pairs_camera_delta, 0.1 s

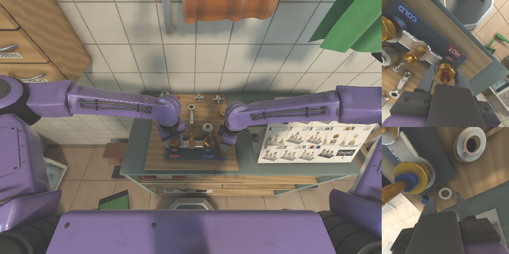R 155 74 637, 0 54 84, 33 -80 51, 48. L -73 58 599, 0 54 84, -88 39 -25, 51. Base. Head 0 57. Camera 628, 0 -54 -84

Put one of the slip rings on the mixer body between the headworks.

R: position x=+0 y=+0 z=+0 | L: position x=+0 y=+0 z=+0 rotation rx=+0.0 ry=-23.5 rz=-36.6 | base forward=+0 left=+0 turn_left=+0.0
